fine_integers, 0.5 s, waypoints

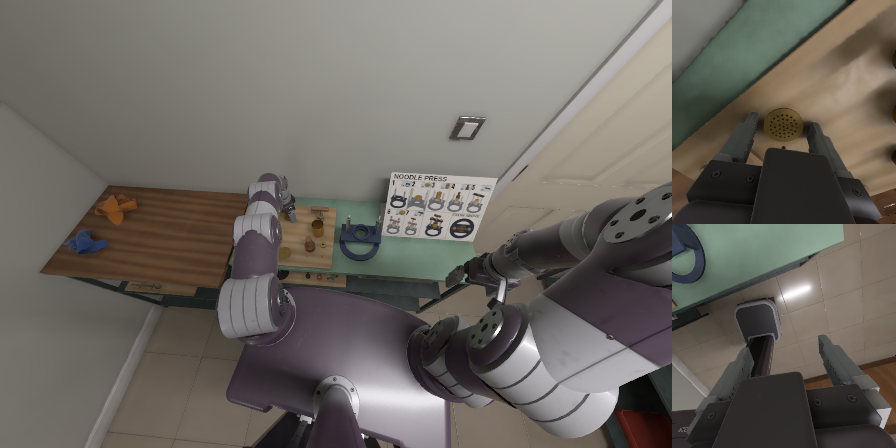R 258 -292 332, 0 0 -100, 0 -100 0, 94. L 546 379 25, 0 -1 -100, -62 -78 1, 72. Camera 9 17 931, 51 12 -85, 23 -97 0
25778,-29216,33175,31401,3,-29,9400,54553,37935,2489,29586,-10289,-29,7200

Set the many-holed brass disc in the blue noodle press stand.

25781,-29210,33174,31405,1,-14,9400,54558,37949,2469,29579,-10286,-42,4800
